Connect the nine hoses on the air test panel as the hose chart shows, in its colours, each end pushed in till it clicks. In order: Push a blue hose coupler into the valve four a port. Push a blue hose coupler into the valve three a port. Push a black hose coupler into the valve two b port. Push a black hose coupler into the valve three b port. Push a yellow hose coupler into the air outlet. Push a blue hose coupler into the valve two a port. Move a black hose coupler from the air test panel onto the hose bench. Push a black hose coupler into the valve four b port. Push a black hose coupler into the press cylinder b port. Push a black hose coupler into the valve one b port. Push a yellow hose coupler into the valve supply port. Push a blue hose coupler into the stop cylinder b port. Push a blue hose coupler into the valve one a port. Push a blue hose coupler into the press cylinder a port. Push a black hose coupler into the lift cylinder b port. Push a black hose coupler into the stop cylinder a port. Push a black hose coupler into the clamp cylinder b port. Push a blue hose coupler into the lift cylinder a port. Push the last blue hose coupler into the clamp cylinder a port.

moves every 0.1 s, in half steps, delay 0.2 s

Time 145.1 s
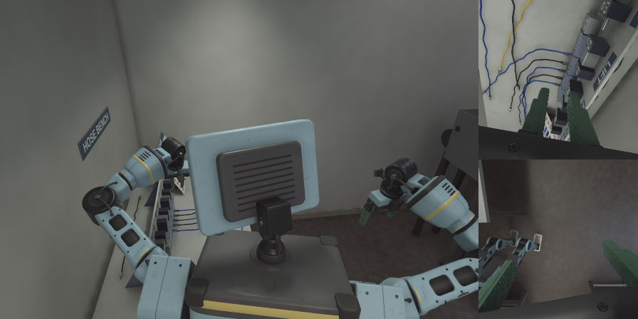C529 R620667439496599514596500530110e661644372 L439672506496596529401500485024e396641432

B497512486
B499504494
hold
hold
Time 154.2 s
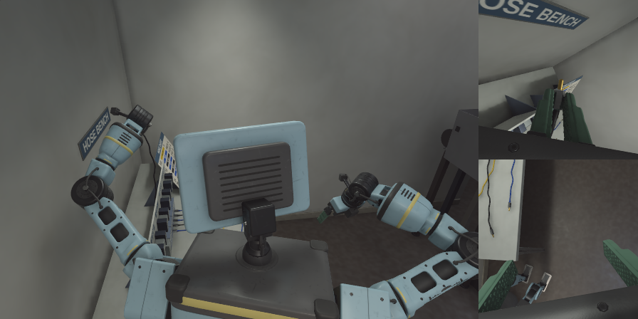C529 R591677459483590540592500539110e651641381 L391606531453538580560446560014e392629429

L512368464512506550500
L511366462512502550500e517456484
L510364460511498548500
L511368457510494546500e523464494
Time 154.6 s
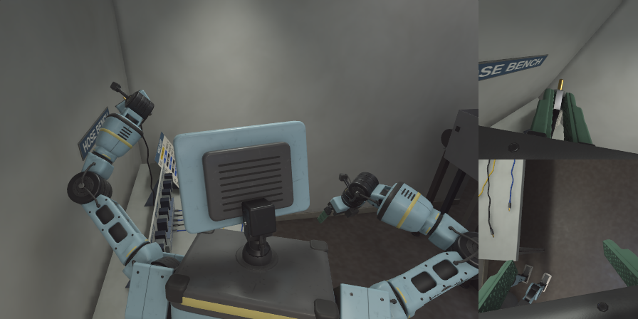C529 R591677459483590540592500539110e651641380 L393581524448515584577464553014e394621425

L510372456510490546500e526468499
L509380458508488542500
L509396463506488537500
L507416468505490531500
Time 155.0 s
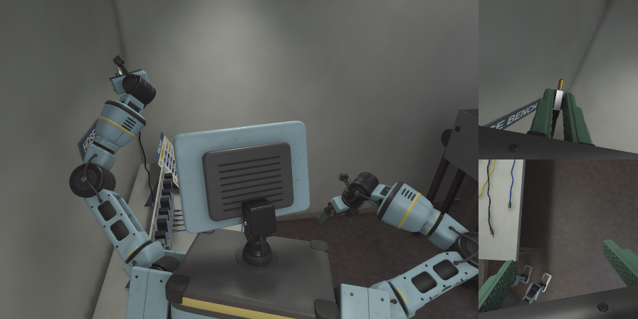C529 R591677459483590540592500539110e651641380 L395550514442488580581490557014e400613423

L505440478506494522500
L503462488504496514500
L500482496
hold
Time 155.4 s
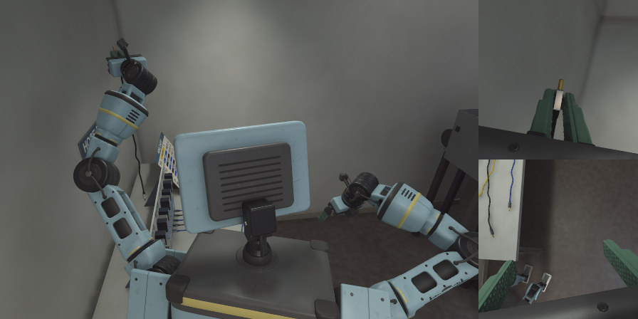C529 R591677459483590540592500539110e651641380 L396538509441477577579500561014e404608422

L502500499
hold
hold
hold
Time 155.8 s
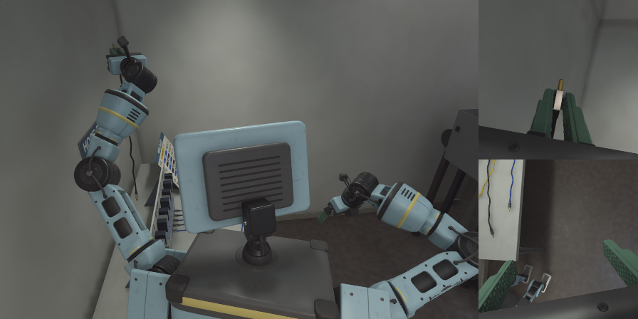C529 R591677459483590540592500539110e651641380 L396538509441477577579500561014e404608422

hold
B500499500
B501495502
L500500500 B502490504
